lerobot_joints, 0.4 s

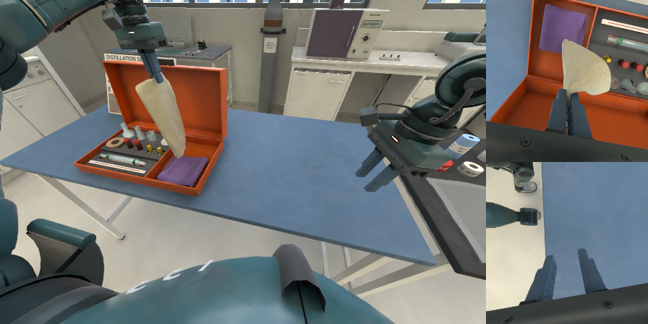R joints 104 53 -92 113 -73 90 137, 405 -188 178, -3 14 -99, 97 23 0, 31. L joints 119 43 -105 53 -73 107 9, 547 386 301, 0 -6 -100, 2 100 -6, 4. Torso joints 377. Base. Head 14 44. Camera 109 20 459, 70 17 -69, 24 -97 0
{"right_j1.pos": 104.2, "right_j2.pos": 53.4, "right_j3.pos": -91.7, "right_j4.pos": 113.0, "right_j5.pos": -73.0, "right_j6.pos": 89.5, "right_j7.pos": 136.9, "right_grip.pos": 28, "left_j1.pos": 119.3, "left_j2.pos": 42.8, "left_j3.pos": -104.9, "left_j4.pos": 53.0, "left_j5.pos": -72.8, "left_j6.pos": 106.6, "left_j7.pos": 9.3, "left_grip.pos": 4, "t1.pos": 377.2, "forward.pos": 0.0, "left.pos": 0.0, "turn_left.pos": 0.0, "pan.pos": 14.0, "tilt.pos": 44.0}

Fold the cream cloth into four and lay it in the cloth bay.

{"right_j1.pos": 104.2, "right_j2.pos": 53.4, "right_j3.pos": -91.7, "right_j4.pos": 113.0, "right_j5.pos": -73.0, "right_j6.pos": 89.5, "right_j7.pos": 136.9, "right_grip.pos": 28, "left_j1.pos": 118.7, "left_j2.pos": 42.9, "left_j3.pos": -105.1, "left_j4.pos": 51.0, "left_j5.pos": -73.3, "left_j6.pos": 106.8, "left_j7.pos": 7.2, "left_grip.pos": 5, "t1.pos": 377.2, "forward.pos": 0.1, "left.pos": 0.0, "turn_left.pos": 0.0, "pan.pos": 14.0, "tilt.pos": 44.0}
